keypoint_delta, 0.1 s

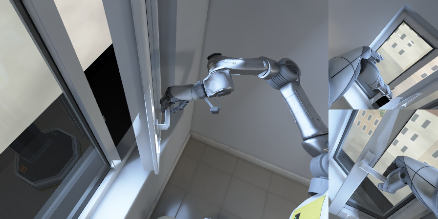R -1 700 510, -43 90 2, -90 -43 4, 2, tips 16 38 134, 17 64 136, 7 47 80, -11 43 71. L 11 421 47, -34 17 92, 94 6 34, 104, tips 9 10 133, 25 -112 135, 6 -113 135, -11 -113 131. Camera 2108, -1 80 59, 100 2 0

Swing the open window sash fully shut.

R499502500495498500503501500t501504500i500496500m500500500r500500500 L500500500
